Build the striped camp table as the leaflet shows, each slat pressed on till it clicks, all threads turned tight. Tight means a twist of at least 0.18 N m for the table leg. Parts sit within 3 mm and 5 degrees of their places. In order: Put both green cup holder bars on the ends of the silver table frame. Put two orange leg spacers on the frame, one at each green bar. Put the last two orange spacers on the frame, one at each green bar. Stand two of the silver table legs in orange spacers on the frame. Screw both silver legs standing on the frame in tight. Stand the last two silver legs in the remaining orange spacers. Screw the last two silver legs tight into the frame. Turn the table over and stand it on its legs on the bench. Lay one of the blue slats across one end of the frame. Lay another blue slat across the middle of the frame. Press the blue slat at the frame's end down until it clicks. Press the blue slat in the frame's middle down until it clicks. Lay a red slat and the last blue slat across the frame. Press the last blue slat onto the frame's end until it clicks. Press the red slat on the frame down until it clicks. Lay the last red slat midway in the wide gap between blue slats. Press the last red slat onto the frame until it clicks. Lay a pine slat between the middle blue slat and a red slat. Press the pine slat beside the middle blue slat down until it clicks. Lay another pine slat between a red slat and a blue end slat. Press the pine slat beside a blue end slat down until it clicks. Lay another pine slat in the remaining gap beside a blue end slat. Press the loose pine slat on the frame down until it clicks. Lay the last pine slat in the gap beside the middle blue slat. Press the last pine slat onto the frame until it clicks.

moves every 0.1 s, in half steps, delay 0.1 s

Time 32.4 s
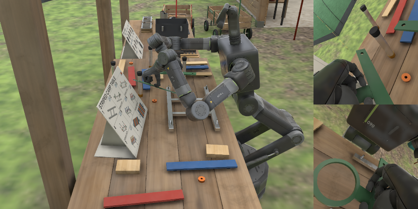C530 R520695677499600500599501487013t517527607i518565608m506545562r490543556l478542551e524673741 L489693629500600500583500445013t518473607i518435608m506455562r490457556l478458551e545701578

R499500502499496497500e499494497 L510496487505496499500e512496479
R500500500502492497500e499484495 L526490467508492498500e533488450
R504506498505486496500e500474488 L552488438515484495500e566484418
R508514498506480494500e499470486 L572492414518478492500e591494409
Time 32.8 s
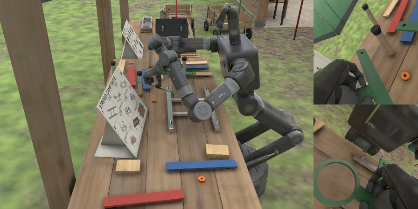C530 R520695677501600500600499490013t517527607i518565608m506545562r490543556l478542551e524672740 L491692625501600503585501447013t518473607i518435608m506455562r490457556l478458551e549700573

R517524498504478493500e500478488 L584498401522476490500
R522530501503480495500e500488493 L588502398522476490500
R529530505501486498500e501492503 L584502410521478491500
R534528508500490500500e502490513 L579502418520480493500e623510455
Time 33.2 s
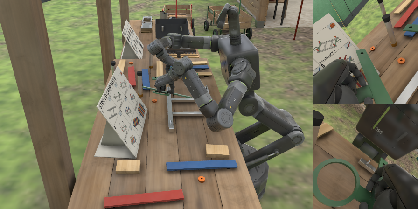C530 R523700676505600505600495505013t517527607i518565608m506545562r490543556l478542551e524667738 L508692606505598519593502463013t518473607i518435608m506455562r490457556l478458551e572700554

R540526511499496502500e502488520 L576506428520482493500e600530481
R541526512496502502500e503488527 L574512432518482492500e578554505
R545524514495506504500e505490535 L573524433520482493500
R552524518495510504500e506500542 L576544431523480492500e580578534
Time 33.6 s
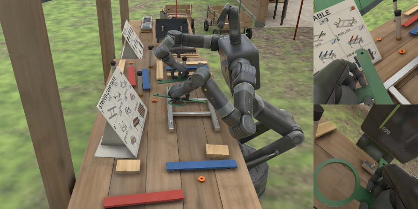C530 R531707678504600504600496509013t517527607i518565608m506545562r490543556l478542551e525664743 L524694590505594534597503477013t518473607i518435608m506455562r490457556l478458551e594707549

R551526520495512504500 L572566438524478491500e606564533
R541522517497512505500 L560580451522480490500e612548534
R528518511498508503500 L540574470517484491500e583540536
R512510507 L521552484510488494500e543530529
